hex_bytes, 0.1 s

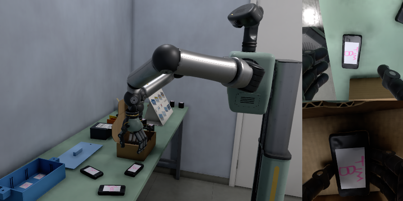R -65 586 1314, 1 100 0, -31 0 -95, 51, tips 0 -36 145, 23 33 146, 0 33 146, -23 33 146. L -76 475 1051, 0 100 1, -91 0 41, 77, tips 0 49 145, 23 -46 147, 0 -46 147, -23 -46 147. Base. Camera 616, 1 23 97, 100 -3 0

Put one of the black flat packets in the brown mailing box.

7FC7FD80C800800800B64800800800800800800800800800800800800800800800800800800628800800800800800800800800800800800800800800800
